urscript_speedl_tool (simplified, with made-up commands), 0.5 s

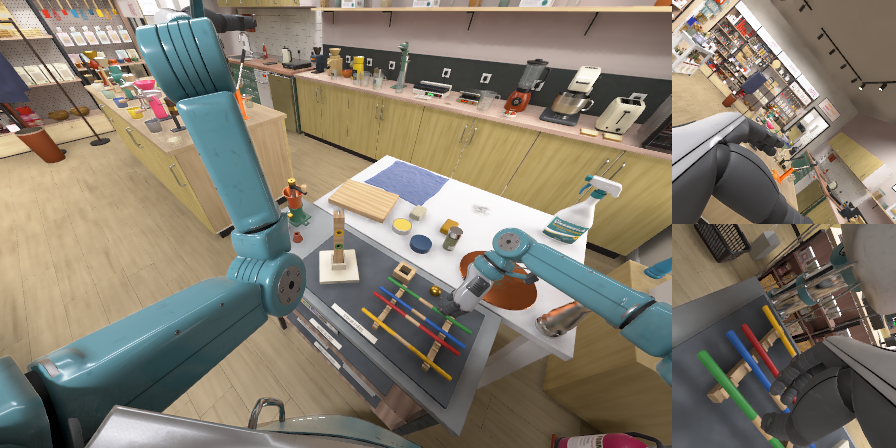R 303 573 290, -15 94 29, -66 12 -74, 20, tips 15 29 124, 24 64 125, 6 64 125. L -196 16 496, 27 -5 96, 96 0 -27, 96, tips 15 12 123, 21 -106 124, 4 -106 125. Base. Camera 672, 0 69 72, 100 0 0

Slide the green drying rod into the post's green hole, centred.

right: speedl(in_tool([0.011, 0.005, 0.034, -0.01, 0.00, 0.00]), a=5)
right: rq_move(202)
right: set_thumb([0.000, 0.000, 0.000])
right: set_index([0.000, 0.000, 0.000])
right: set_middle([0.000, 0.000, 0.000])
left: speedl(in_tool([0.000, 0.000, 0.000, 0.00, 0.00, 0.00]), a=5)
left: rq_move(0)
left: set_thumb([0.000, 0.000, 0.000])
left: set_index([0.000, 0.000, 0.000])
left: set_middle([0.000, 0.000, 0.000])
set_base([0.000, 0.000, 0.000])
